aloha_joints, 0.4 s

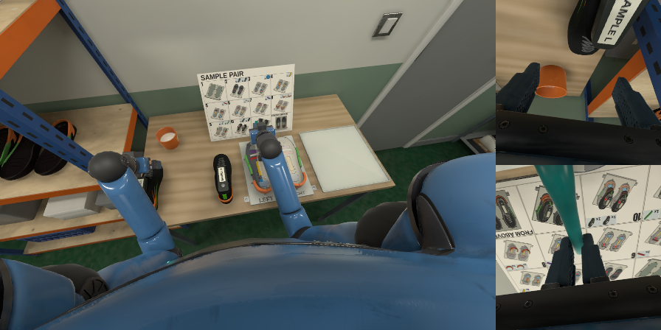R joints -12 2 118 -13 -59 10, 612 -147 119, 89 -1 -46, -1 100 -5, 15. L joints 13 5 139 0 -112 -14, 472 309 144, 51 12 -85, -3 99 13, 94. Torso joints 643. Base. Head -10 60. Camera 96 -12 702, 49 -9 -87, -18 -98 0
[0.233, 0.091, 2.422, -0.001, -1.961, -0.243, 1.00, -0.210, 0.031, 2.065, -0.233, -1.029, 0.174, 0.15, 0.643, 0.000, 0.000, 0.000, -0.177, 1.049]

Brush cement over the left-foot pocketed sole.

[0.233, 0.091, 2.422, -0.001, -1.961, -0.242, 1.00, -0.282, -0.144, 2.252, -0.188, -1.065, 0.099, 0.00, 0.643, 0.000, 0.000, 0.000, -0.179, 1.048]
